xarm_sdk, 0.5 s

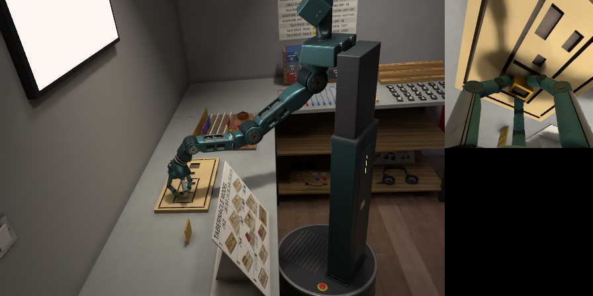R 434 523 38, -7 10 -99, -84 -54 0, 36, tips 0 -26 152, 23 13 152, -23 14 152. Base. Camera -633 1379 992, 60 -64 -48, -77 -63 -11
arm.set_servo_cartesian([434.1, 522.8, 38.0, 179.9, 6.8, -57.0])
arm.set_gripper_position(206)
arm.move_thumb(0.0, -25.6, 151.9)
arm.move_index(22.5, 13.0, 152.3)
arm.move_middle(-23.5, 13.6, 152.3)
base.move(0.0, 0.0, 0.0)

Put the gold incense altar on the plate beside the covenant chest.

arm.set_servo_cartesian([441.4, 490.8, 95.5, 179.2, 6.2, -63.0])
arm.set_gripper_position(149)
arm.move_thumb(0.0, -21.9, 152.8)
arm.move_index(18.9, 11.5, 152.3)
arm.move_middle(-19.1, 10.6, 152.3)
